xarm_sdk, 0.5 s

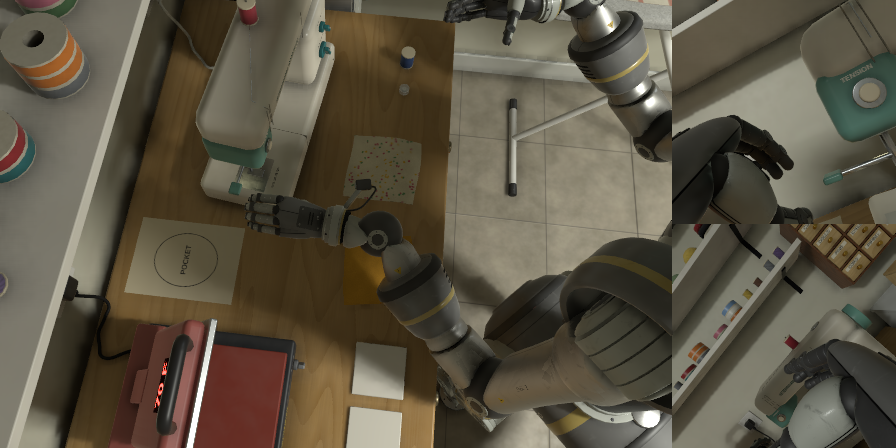R 608 -21 1081, -26 96 8, 97 26 0, 81, tips 13 -10 103, 18 89 104, 3 90 105, -11 90 102, -24 88 86. L 639 386 904, 70 37 -61, -35 -57 -75, 35, tips 12 -15 104, 18 -63 105, 3 -63 105, -10 -64 102, -23 -66 92. Camera 282 516 1774, 28 -22 -94, -62 -79 0
right.set_servo_cartesian([608.4, -21.4, 1081.3, 2.7, -85.4, -77.7])
right.set_gripper_position(850)
right.move_thumb(12.5, -10.3, 103.3)
right.move_index(17.8, 89.0, 104.3)
right.move_middle(3.3, 89.6, 105.3)
right.move_ring(-10.6, 89.9, 102.2)
right.move_little(-23.7, 87.8, 85.8)
left.set_servo_cartesian([638.9, 386.2, 903.8, -129.1, -15.7, -49.8])
left.set_gripper_position(366)
left.move_thumb(12.2, -15.5, 104.5)
left.move_index(17.6, -62.7, 105.3)
left.move_middle(3.5, -62.9, 105.3)
left.move_ring(-10.4, -64.0, 102.2)
left.move_little(-23.4, -65.8, 91.9)

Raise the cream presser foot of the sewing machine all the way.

right.set_servo_cartesian([608.5, -21.5, 1081.1, 2.4, -85.4, -77.5])
left.set_servo_cartesian([669.0, 396.5, 890.1, -129.1, -15.7, -50.3])
left.set_gripper_position(365)
left.move_thumb(12.0, -15.7, 104.3)
left.move_index(17.6, -62.8, 105.4)
left.move_middle(3.4, -62.8, 105.5)
left.move_ring(-10.5, -64.4, 102.2)
left.move_little(-23.3, -65.1, 91.8)
